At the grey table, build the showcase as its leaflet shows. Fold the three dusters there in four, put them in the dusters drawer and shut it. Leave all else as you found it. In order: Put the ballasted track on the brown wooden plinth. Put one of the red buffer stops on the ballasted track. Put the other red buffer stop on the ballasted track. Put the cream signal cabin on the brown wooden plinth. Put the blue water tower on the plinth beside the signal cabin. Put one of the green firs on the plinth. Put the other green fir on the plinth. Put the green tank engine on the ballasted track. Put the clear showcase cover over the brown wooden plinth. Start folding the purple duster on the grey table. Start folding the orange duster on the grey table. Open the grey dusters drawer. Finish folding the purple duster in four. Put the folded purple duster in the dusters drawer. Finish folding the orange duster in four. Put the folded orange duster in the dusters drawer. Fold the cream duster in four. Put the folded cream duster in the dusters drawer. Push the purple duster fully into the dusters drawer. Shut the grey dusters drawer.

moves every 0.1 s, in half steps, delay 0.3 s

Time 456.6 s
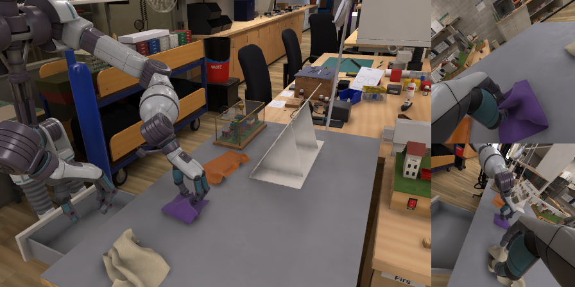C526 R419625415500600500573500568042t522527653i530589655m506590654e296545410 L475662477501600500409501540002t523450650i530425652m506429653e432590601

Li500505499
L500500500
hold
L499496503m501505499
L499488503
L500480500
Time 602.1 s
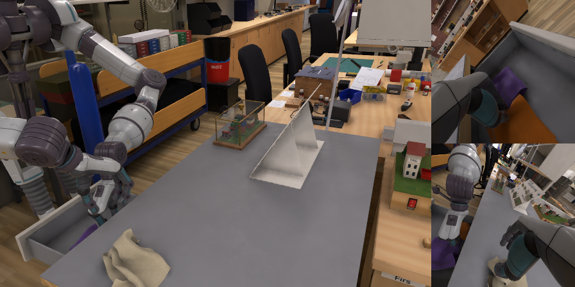C526 R426629428499600500573501569044t521526653i530590655m506591654e300557412 L407689476527596505541484590000t520456654i527436655m506436654e425601602

hold
L501498502t503478492i502515494m500505497
L502498504t502487496i502505498m500499499
L503498505t501498499i502493500m500492500
L503498505t501496499i502494500m500497500
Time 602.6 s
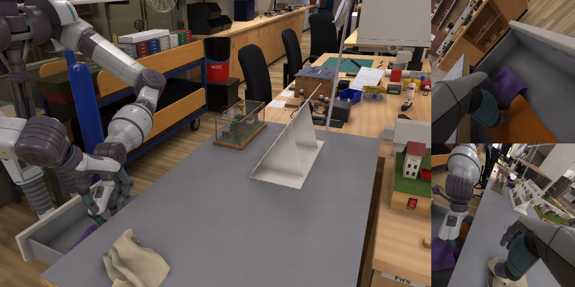C526 R426629428499600500573501569044t521526653i530590655m506591654e300557412 L407689476528596506540483590000t520456654i527436655m506436654e425601602

L503498507t501500500i502492500m500495501
L505496506i501496499m500498500
L503496507t500505500i500495499m500495500
L503496505t500502500i499500500m500499500
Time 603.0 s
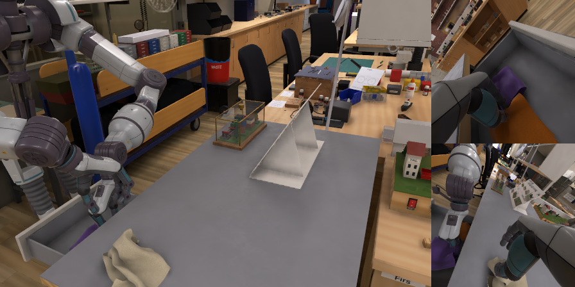C526 R426629428499600500573501569044t521526653i530590655m506591654e300557412 L407688477528596505540483590002t521453653i530430655m506431654e426601603

L503496505t500505500i500497501m500496500
L503492505t500503500m500498500e509490505
L503486505t500506500i500495500m500495500
L502482508t500501500i500499500m500499500
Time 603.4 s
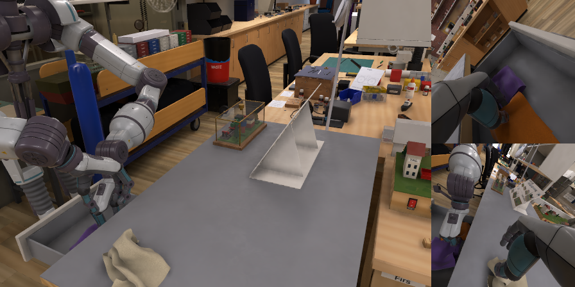C526 R426629428499600500573501569044t521526653i530590655m506591654e300557412 L408688478528596505540483590010t521457653i530427655m506427654e426601604

L501476511t500504500i500497500m500496500
L501470515t500501500i500499500m500499500
L500464518t500505500i500495500m500495500
L499466521t500507500i500493500m500493500
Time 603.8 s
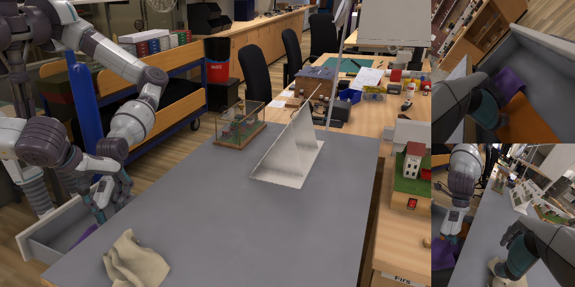C526 R426629428499600500573501569044t521526653i530590655m506591654e300557412 L408685479528596505540483590017t521461653i530423655m506423654e428598606

L498476514t500509500i500491500m500492500
Lt500506500i500494500
hold
hold
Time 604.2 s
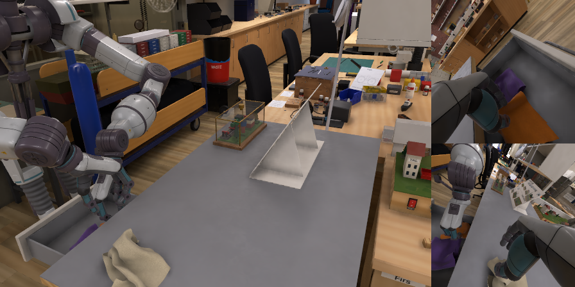C526 R426629428499600500573501569044t521526653i530590655m506591654e300557412 L408678483528596505540483590029t521467653i530417655m506417654e430596610

hold
hold
hold
hold
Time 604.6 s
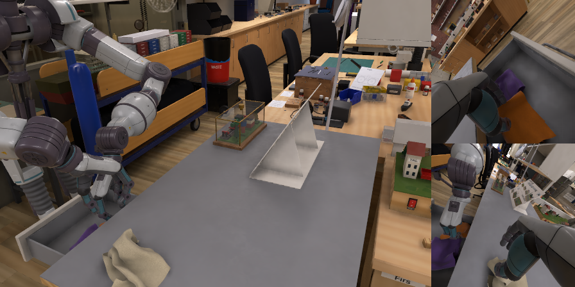C526 R426629428499600500573501569044t521526653i530590655m506591654e300557412 L408678483528596506540483590038t521471653i530413655m506413654e431596610

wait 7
L499500498497500499500
L498500496t501501500i500499500m500498500
L496502495495502498500t500503500i500497500m500497500
L496502495494502496500t500501500i500499500m500499500
L494502496492502497500t500504500i500496500m500497500
L494500492492502497500t500502500i500499500m500499500
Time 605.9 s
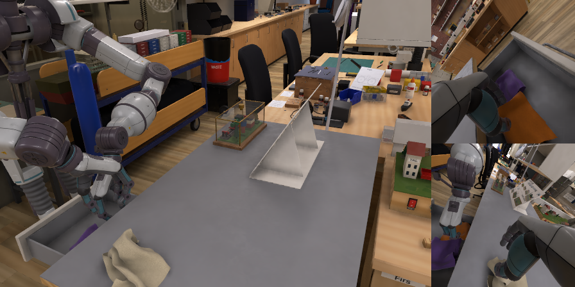C526 R426629428499600500573501569044t521526653i530590655m506591654e300557412 L408678483528596504540484590039t521471653i530412655m506412654e430596610

L494502492492502497500t500505500i500496500m500495500
L492504493492502497500t500501500i500499500m500499500
L493504495492502497500t500504500i500496500m500496500
L495502494492502497500t500501500i500499500m500499500
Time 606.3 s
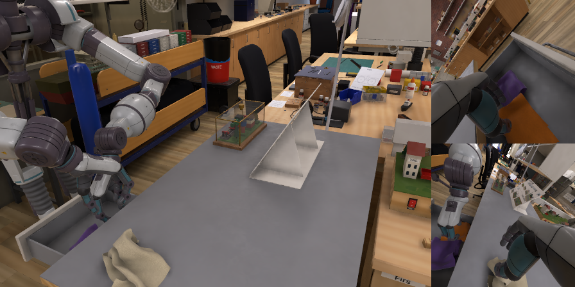C526 R426629428499600500573501569044t521526653i530590655m506591654e300557412 L407678481530595499541488590045t521475653i530409655m506410654e429598612

L495502494491502495500t500504500i500496500m500496500
L495504494489502496500t500501500i500499500m500499500
L495506494490504498500t501504500i500496500m500496500
L495506494492504497500t501501500i500499500m500499500
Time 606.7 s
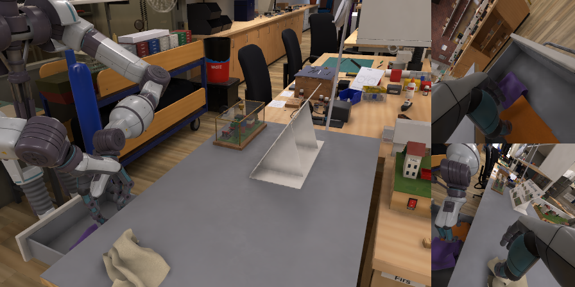C526 R426629428499600500573501569044t521526653i530590655m506591654e300557412 L406678480532594493542492590051t521478653i530406655m506406654e428601614

L495506494492502497500t500505500i500496500m500496500
L495506494492502497500t500501500i500499500m500499500
L497506493492502497500t500504500i500496500m500496500
L497506495491502495500t500501500i500499500m500499500
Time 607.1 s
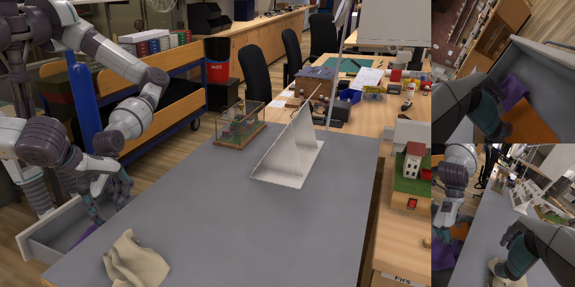C526 R426629428499600500573501569044t521526653i530590655m506591654e300557412 L404679478534593486544497590057t522480653i530403655m506403655e426603615

L497510495492502497500t500504500i500496500m500496500
L500510496493502499500t500507500i500494500m500494500
L501512493t500510500i500491500m500491500
L502514495497500499500t500511500i500489500m500489500
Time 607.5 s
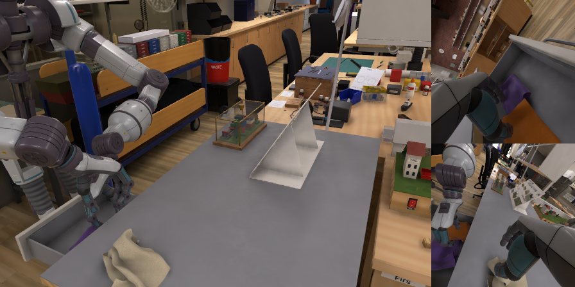C526 R426629428499600500573501569044t521526653i530590655m506591654e300557412 L404681476536591480546502589063t521484653i530400655m506400655e424606617

L502516495t500511500i500489500m500489500
L503514496t500510500i500491500m500491500
L503510496500502500500
L503508496
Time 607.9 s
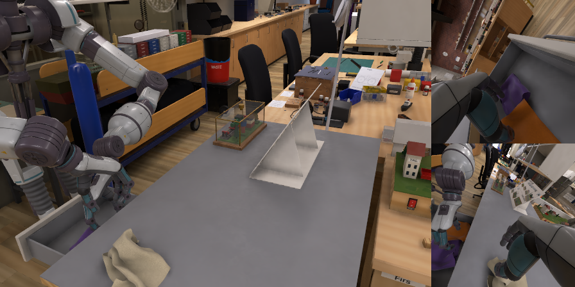C526 R426629428499600500573501569044t521526653i530590655m506591654e300557412 L404683475536591478546504589085t521494653i530389655m506389655e423608617

hold
hold
hold
hold
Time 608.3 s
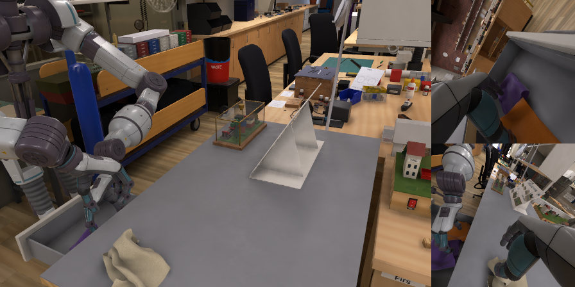C526 R426629428499600500573501569044t521526653i530590655m506591654e300557412 L404685474536591477547504588100t521503653i530382655m506382655e423608616

L500502500
L502508499
L502512499
L504512498
L502510499
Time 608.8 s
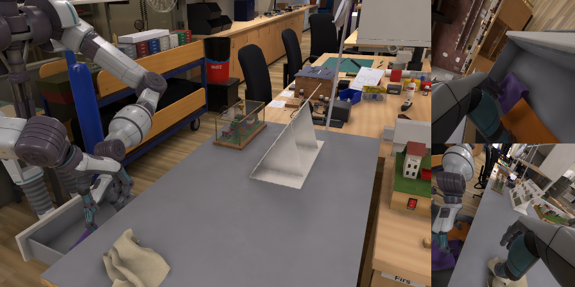C526 R426629428499600500573501569044t521526653i530590655m506591654e300557412 L404686474536591477547504588100t521503653i530382655m506382655e423608616

L502510499
L502512499
L504512498
L504512498
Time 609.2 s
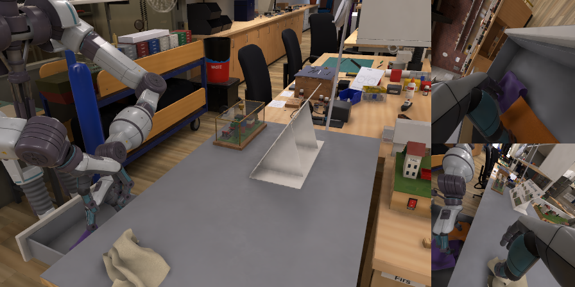C526 R426629428499600500573501569044t521526653i530590655m506591654e300557412 L405688474536591477547504588100t521503653i530382655m506382655e422609615

L502512499
L502510499
L500508500e500498500
L500506500t501499500e502498499
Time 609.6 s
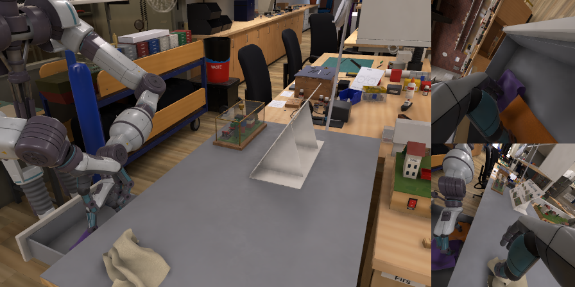C526 R426629428499600500573501569044t521526653i530590655m506591654e300557412 L406690474536591477547504588100t521503653i530382655m506382655e422609615

L500506500
hold
L500500500
L502500499
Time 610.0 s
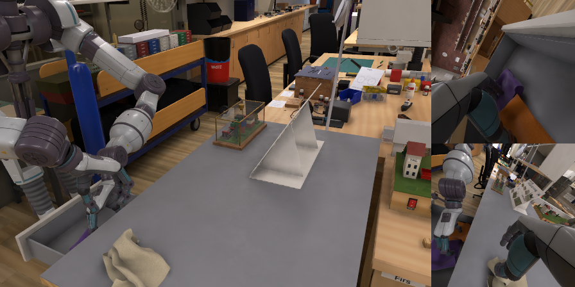C526 R426629428499600500573501569044t521526653i530590655m506591654e300557412 L406692474536590477547504588100t521503653i530382655m506382655e422609614

Lt502498501i500499499
Lt502498501
Lt502498501
hold
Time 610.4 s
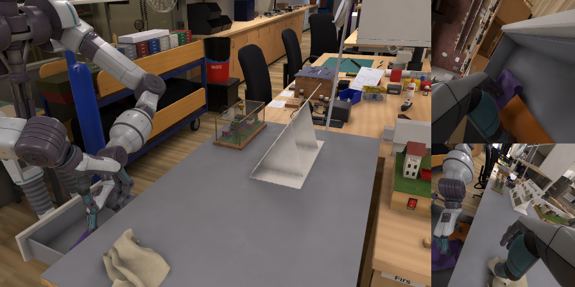C526 R426629428499600500573501569044t521526653i530590655m506591654e300557412 L405692474536591477547504588100t521503653i530382655m506382655e422609614

hold
Lt502498500
hold
L502502499500498500500
hold
L500502500
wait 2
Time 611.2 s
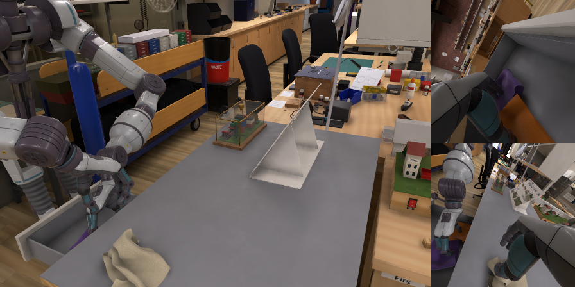C526 R426629428499600500573501569044t521526653i530590655m506591654e300557412 L406692474536591478546503589100t521502653i530381654m506382655e421610614

Lt502499500
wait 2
L502502499
L505504497m500499500
L506502495i500501501
L509500491t501499501
L511500490
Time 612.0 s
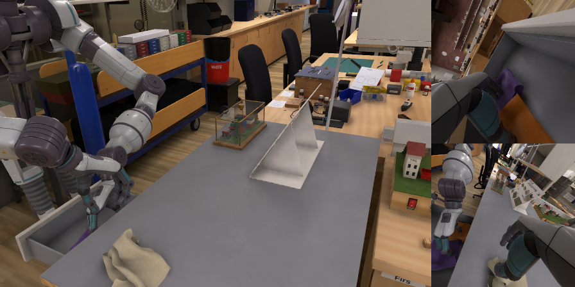C526 R426629428499600500573501569044t521526653i530590655m506591654e300557412 L406692473536591478546503589100t522502653i530381654m506381655e421609614

L513500489
L512498488m500501500
L514498487t500499500
L514498487
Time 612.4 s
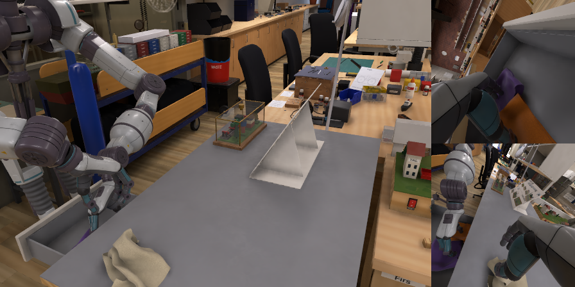C526 R426629428499600500573501569044t521526653i530590655m506591654e300557412 L408692472536591478546503589100t522502654i530382655m506381655e422609612

L513498489
L509498491t499500500
L507498492
L506498495
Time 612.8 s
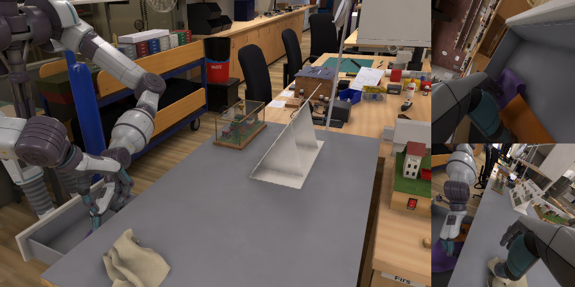C526 R426629428499600500573501569044t521526653i530590655m506591654e300557412 L410691469536591478546503589099t523501654i530382655m506382655e423607610

Lt499501500
L502500499
hold
hold
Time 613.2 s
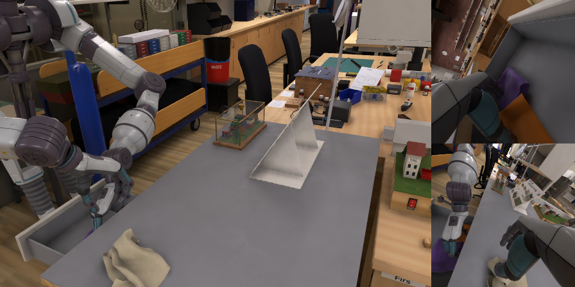C526 R426629428499600500573501569044t521526653i530590655m506591654e300557412 L412691468536591478546503589099t522502654i530382655m506382655e423606609

L496488502i500499500m500499500
L493474503i500500499m500501500
L486460509503500501500i500499500
L480452514504500505500t500495501i500503501m500502500
L476446518509500509500t500499500i500503500m500502500
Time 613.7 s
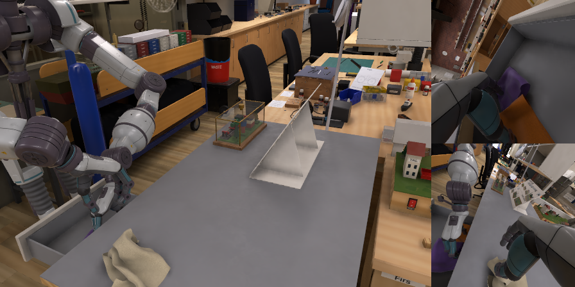C526 R426629428499600500573501569044t521526653i530590655m506591654e300557412 L411687469536590478546503589100t521503654i530382655m506382655e424606610

L475442523511500513500t500498500m500504500
L482438522512498516500i500502499m500505500
L490438520512498516500t500497499i500504500m500505500
L503434516511498519500t500494499i500505500m500505500
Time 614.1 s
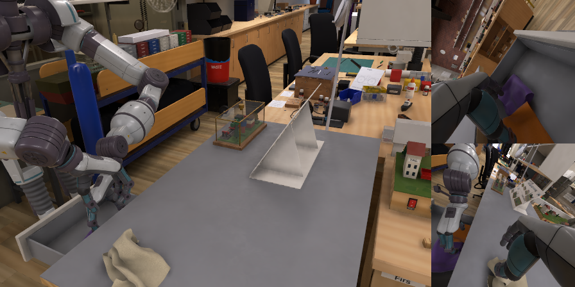C526 R426629428499600500573501569044t521526653i530590655m506591654e300557412 L406677472532593482546501589095t521500654i530385655m506384655e428601612

L513432514509496520500t500492499i500505500m500505500e532446502
L519430511509496520500t500496500i500505500m500505500
L521432512509496520500t500495500i500505500m500505500
L526436508509496518500t500495500i500505500m500505500
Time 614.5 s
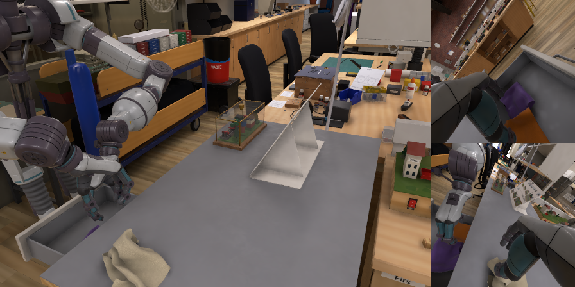C526 R426629428499600500573501569044t521526653i530590655m506591654e300557412 L406664476520597489544501590083t522494653i530390655m506391655e434591613

L535444503507496514500i500505500m500505500
L547456497505494511500t500495500i500505500m500505500
L559466494503492507500t500495500i500505500m500505500
L565472491503492505500t500495500i500505500m500505500
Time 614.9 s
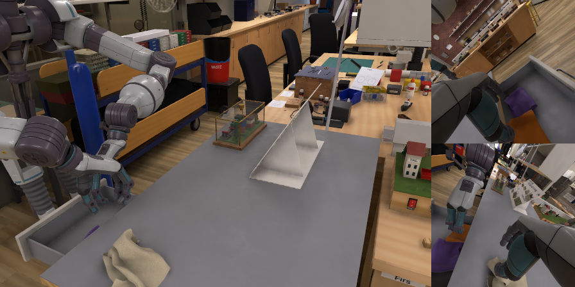C526 R426629428499600500573501569044t521526653i530590655m506591654e300557412 L411652478509599495541501591072t522489653i530396655m506397655e438583614

L566474490503492505500t500496500i500505500m500505500e508476494
L568474490503492505500t500496500i500505500m500504500
L566472490503492505500t500496500i500505500m500505500
L562476490502492504500t500496500i500505500
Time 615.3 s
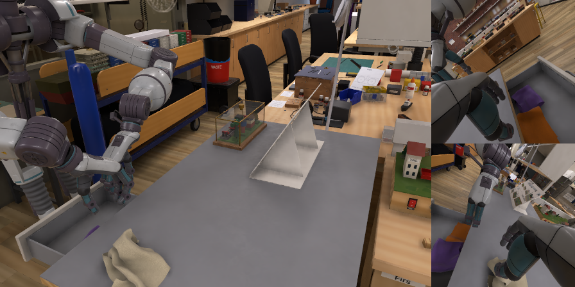C526 R426629428499600500573501569044t521526653i530590655m506591654e300557412 L425645477504600498536500593059t522483653i530403655m506404655e440579613

L556478491502492504500t500496500i500504500m500504500
L546482494501494502500t500496500
L535486494501496502500t500496500
L519494498t500499500i500502500m500501500
